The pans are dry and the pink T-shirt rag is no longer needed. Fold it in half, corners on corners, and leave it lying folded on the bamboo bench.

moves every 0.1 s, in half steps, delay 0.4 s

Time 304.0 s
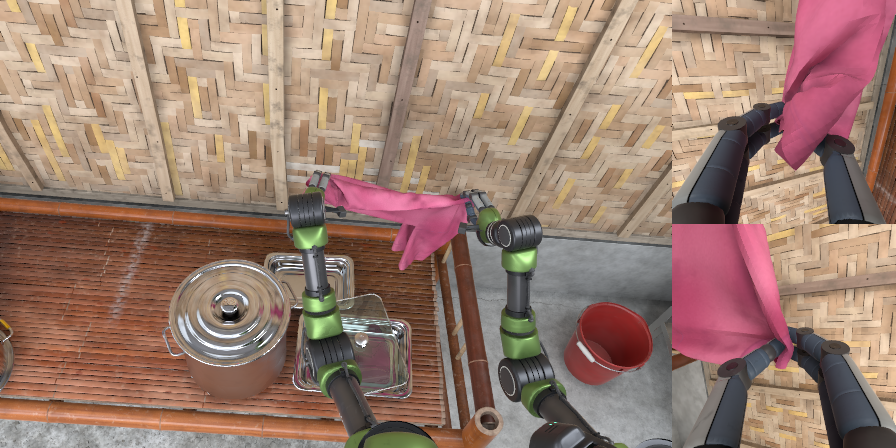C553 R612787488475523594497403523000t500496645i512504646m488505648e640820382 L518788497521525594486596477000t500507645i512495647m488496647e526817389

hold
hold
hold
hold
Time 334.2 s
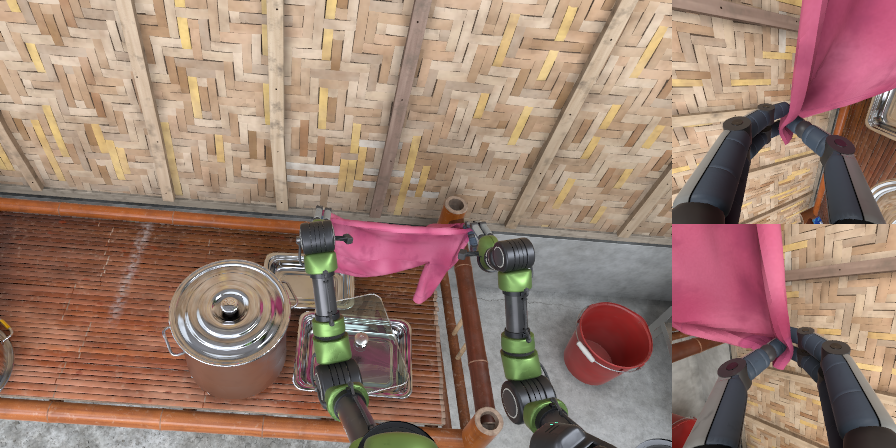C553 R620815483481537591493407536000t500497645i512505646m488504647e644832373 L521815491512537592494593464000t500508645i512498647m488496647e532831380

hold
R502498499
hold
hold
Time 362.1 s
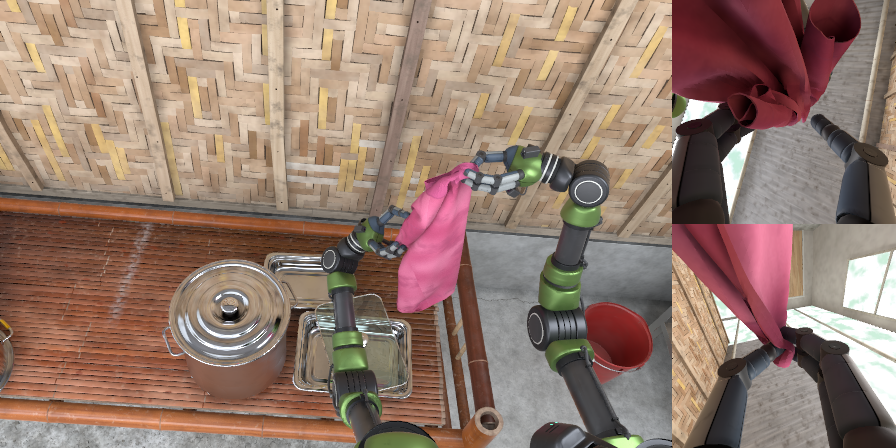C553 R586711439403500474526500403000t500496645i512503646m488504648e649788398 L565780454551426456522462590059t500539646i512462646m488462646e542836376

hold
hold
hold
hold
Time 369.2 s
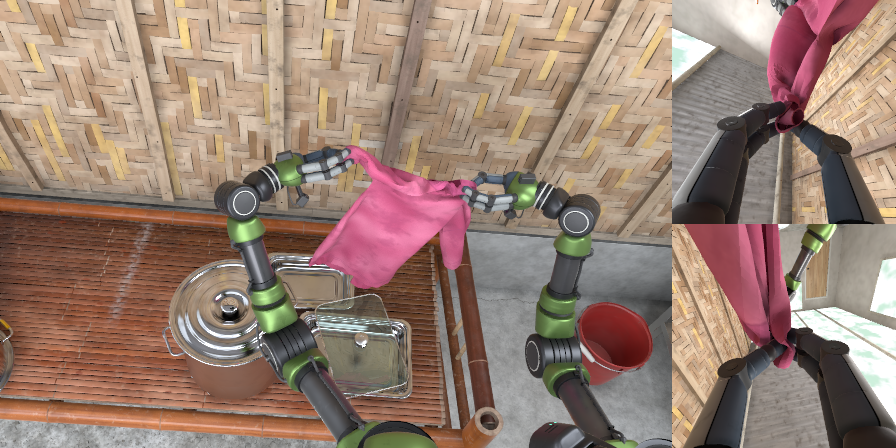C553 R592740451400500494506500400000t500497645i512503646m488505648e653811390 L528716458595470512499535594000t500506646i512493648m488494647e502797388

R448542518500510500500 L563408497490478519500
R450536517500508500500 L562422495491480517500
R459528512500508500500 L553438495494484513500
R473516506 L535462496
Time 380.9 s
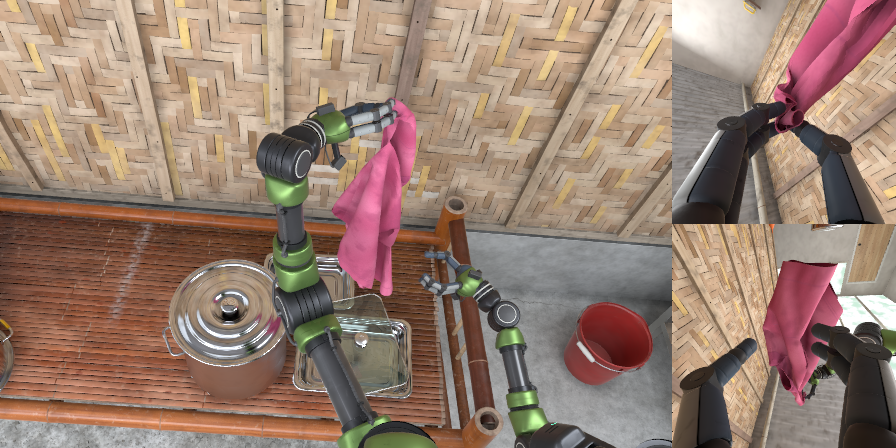C553 R592830462405480522478499403060t500461646i512538647m488538647e653853347 L544690459592491538469542585000t500506646i512493648m488494647e509769397

R499518494422480570500t500514497i500489498m500489498 L509506488512472525500
R499518494422480572500t500496500i500502500m500501500 L509508488511472524500
R499516494422478572500t500495501 L509506488510474522500
R500516496422478572500i500505501m500505501 L509508488508474518500
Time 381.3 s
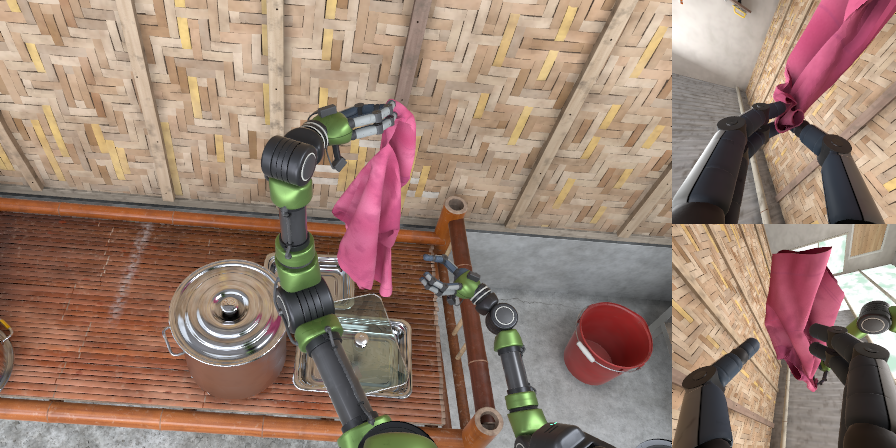C553 R592832462409464522487473405047t500469645i512532646m488532646e653853346 L544691459589497545459536584000t500506646i512493648m488494647e511769398

R498514497422478572500 L509506488507474517500
R498514497422478572500 L511508487508476514500
R498514497422478572500 L511506487507476512500
R500512496421476571500 L513508486508476509500
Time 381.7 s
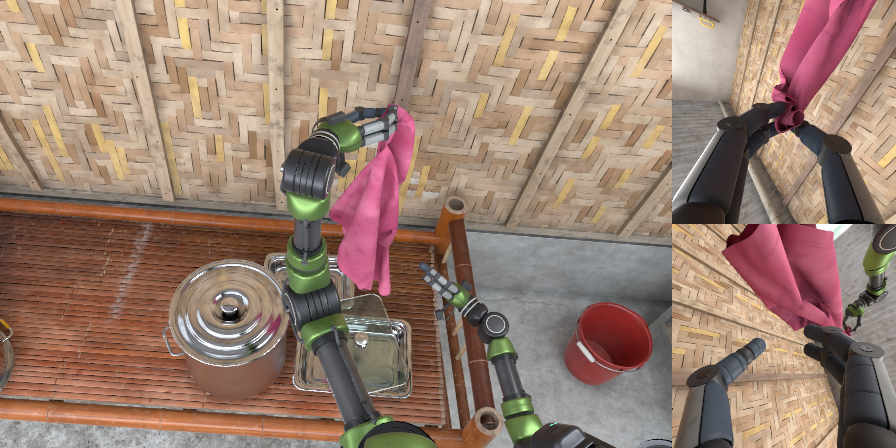C553 R592835461426442535519433428047t500468645i512532646m488531646e652855344 L545693457580505559441524577000t500506646i512493648m488494647e515771399

R500512496421476571500 L511508487507474508500
R500512496421474568500 L513508486507474505500
R501512497421474568500 L511508487506476503500
R501510497419474567500 L511508487507476501500
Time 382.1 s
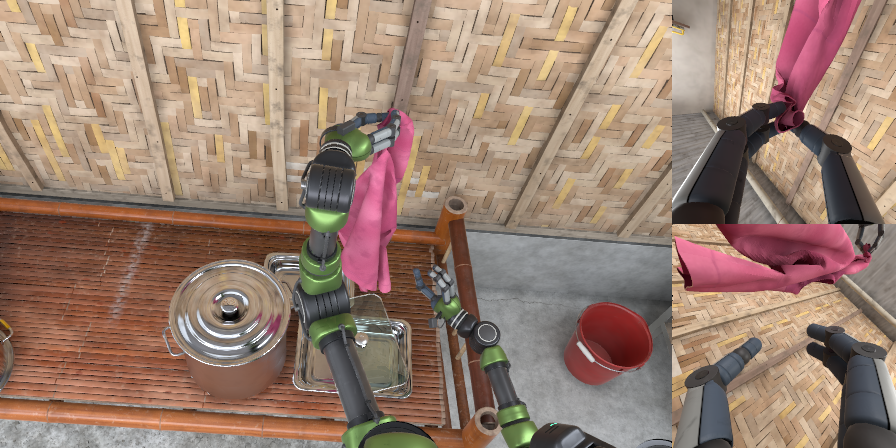C553 R592837462450437559562426474050t500466646i512533646m488533647e651856340 L546695456569509572427514567000t500506646i512493648m488494647e521773401

R501510497419474567500 L511510487507476496500
R499508498418474565500 L511510487506474494500
R501510497417474564500 L511510487507474492500
R501510497417472564500 L512510489506474490500
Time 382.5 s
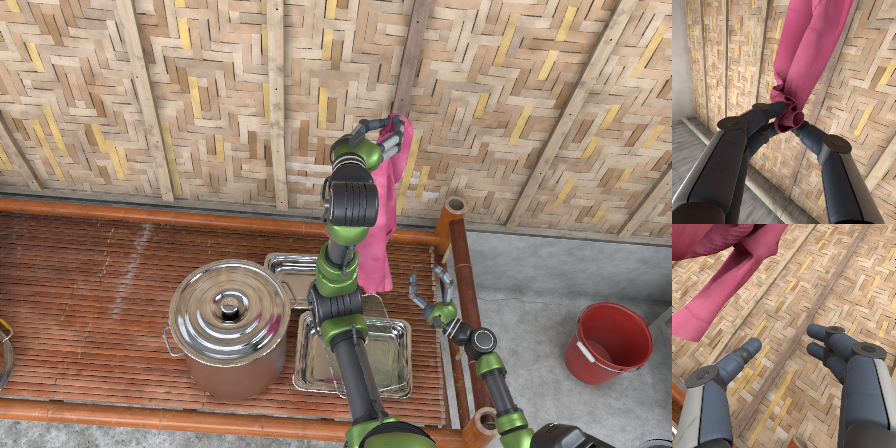C553 R592840462461450577586450511050t500466646i512533646m488533647e651857336 L547697454558508581419510558000t500506646i512493648m488494647e529776403

R502510499414472563500 L512510489505476488500
R500510500415472560500 L513510486506476487500
R501510502414474558500 L511510487505474485500
R500510500414474558500 L511512487506474483500
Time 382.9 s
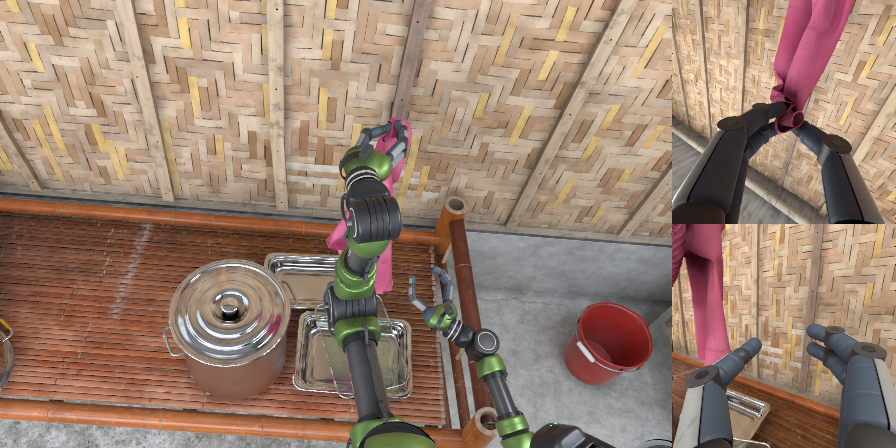C553 R592842462462478590592499538050t500466646i512533646m488533647e651858335 L548699453546502589411512545000t500506646i512493648m488494647e539781404

R501508502411474558500 L511510487505474481500
R501510502410474556500 L511510487505474481500
R499510503410476556500 L512510489506474483500
R497512502410476556500 L512510489506474483500
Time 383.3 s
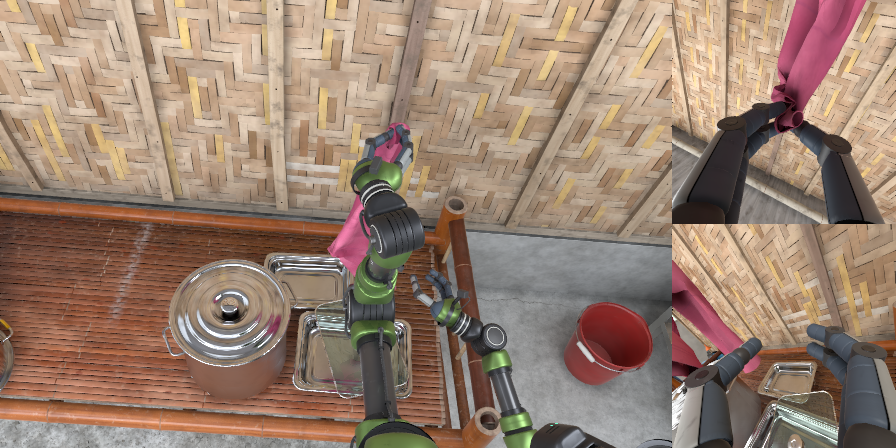C553 R591845462448512584574557537050t500466646i512533646m488533647e652857337 L550701451530495595407519530000t500506646i512493648m488494647e550785404

R497512502407478555500 L510510490506476483500
R497512502407478555500 L509510488507476484500
R498512504406480554500 L509508488508474486500
R497512502408482553500 L509508488506474487500
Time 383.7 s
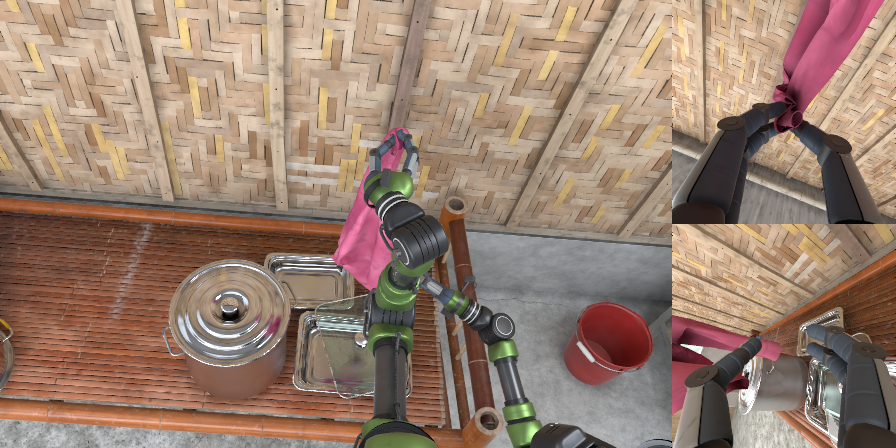C553 R591848463429532562545589505050t500466646i512533646m488533647e653855344 L551703450514489598406529517000t500506646i512493648m488494647e561789402

R495512503408482553500 L510508490506474490500
R495512503409484554500 L508508491507474492500
R495512503407486555500 L508508491508474493500
R495514503407486555500 L508508491507474496500
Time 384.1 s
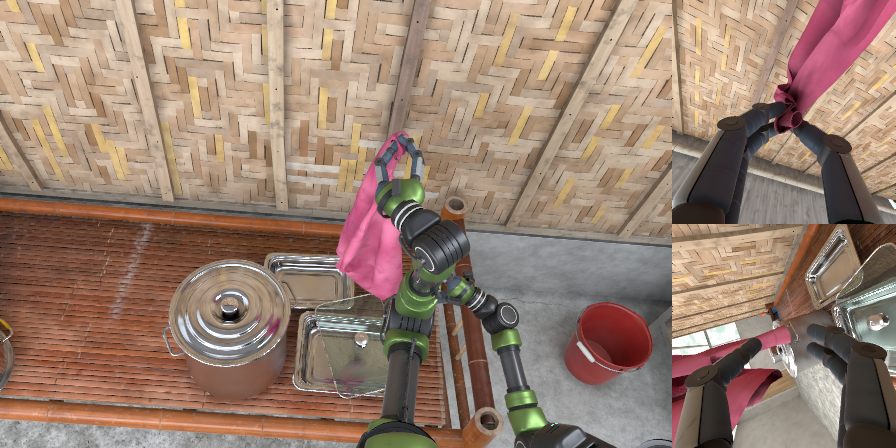C553 R590851463413534536520591463050t500466646i512533646m488533647e653851351 L552705448500485599407536506000t500506646i512493648m488494647e572792400

R494514501410488556500 L507508489508474498500
R494514501415488553500 L507508489507476501500
R494512501429492545500 L507506492505478501500
R494508501445494536500 L505504493505484501500
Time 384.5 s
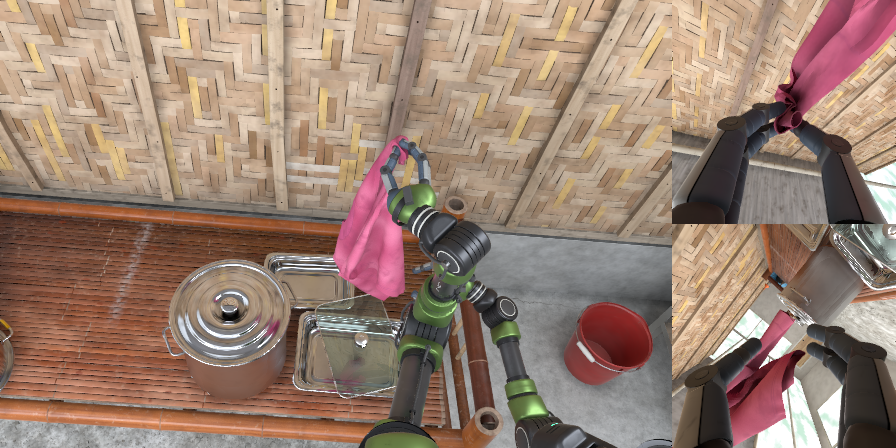C553 R589853463402517512501561421050t500466646i512533646m488533647e653848357 L553706447485482597409541493000t500506646i512493648m488494647e580795396

R496506500466496522500 L501500495503490501500
hold
hold
hold
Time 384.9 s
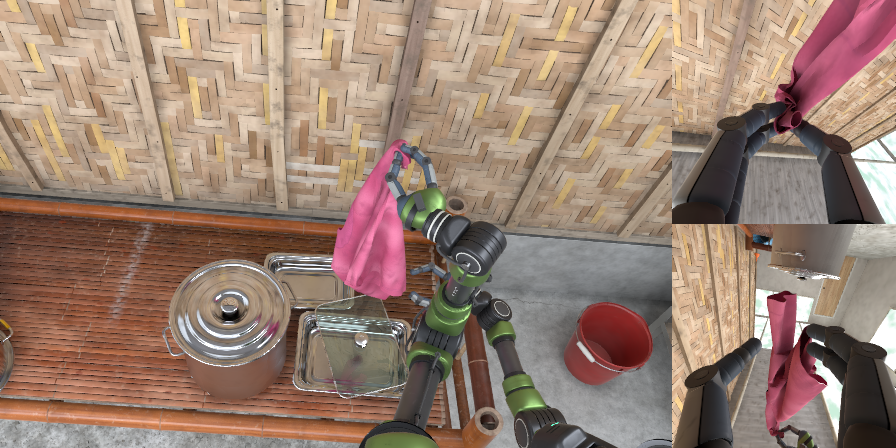C553 R588855464401490504495516401050t500466646i512533646m488533647e652846360 L554708446471478593411541482000t500506646i512493648m488494647e585798393

hold
R501498497
L498500497
R500500496 L495500499
